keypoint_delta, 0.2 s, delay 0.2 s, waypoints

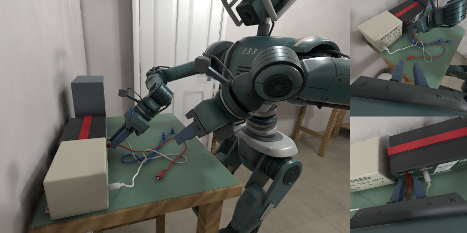R -178 286 542, -67 71 -21, -31 -1 95, 26. L 31 174 371, -53 71 47, 67 2 74, 26. Base. Camera 1238, 2 33 94, 100 -5 0

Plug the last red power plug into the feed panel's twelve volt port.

R504495503500498498499498498 L500500500 B500500500
